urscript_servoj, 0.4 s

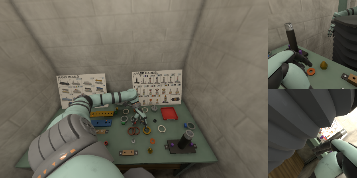R joints -48 20 -5 132 89 -59 -66, 154 -175 13, 24 27 -93, 51 78 36, 81, tips 13 -10 103, 18 89 104, 3 90 105. L joints 19 65 -31 97 146 -94 -14, 307 269 94, -58 -23 -78, -34 94 -3, 48, tips 12 2 104, 12 -81 105, 6 -36 62. Torso joints 298. Base. Head 45 36. Camera 90 63 638, 53 57 -63, 70 -71 -5
servoj([-0.8371, 0.3447, -0.0874, 2.2988, 1.5543, -1.0317, -1.1503]) # right
rq_move(0) # right
set_thumb([0.013, -0.010, 0.103]) # right
set_index([0.018, 0.089, 0.104]) # right
set_middle([0.003, 0.090, 0.105]) # right
servoj([0.3361, 1.1274, -0.5378, 1.6996, 2.5470, -1.6441, -0.2516]) # left
rq_move(103) # left
set_thumb([0.012, 0.002, 0.104]) # left
set_index([0.012, -0.081, 0.105]) # left
set_middle([0.006, -0.036, 0.062]) # left
set_torso([0.298])
set_base([0.000, 0.000, 0.0000])
set_head([0.7837, 0.6284])

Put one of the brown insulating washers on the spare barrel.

servoj([0.5238, 1.0437, -0.7071, 1.5436, 2.6402, -2.0110, -0.3849]) # left
set_index([0.012, -0.080, 0.105]) # left
set_base([0.000, 0.000, 0.0003])
set_head([0.7824, 0.6284])
